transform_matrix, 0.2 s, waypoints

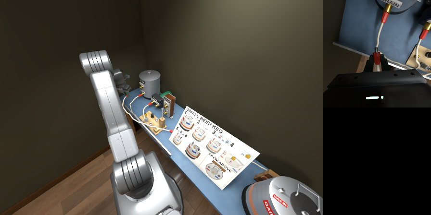R 720 -135 906, 11 -14 -98, -78 -63 0, 19. Base. Camera -96 -39 1528, 61 -34 -72, -48 -88 0
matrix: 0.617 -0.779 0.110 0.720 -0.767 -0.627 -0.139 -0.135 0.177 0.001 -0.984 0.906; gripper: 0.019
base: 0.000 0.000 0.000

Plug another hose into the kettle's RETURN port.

matrix: 0.481 -0.872 0.090 0.741 -0.857 -0.489 -0.163 -0.158 0.186 0.001 -0.982 0.906; gripper: 0.000
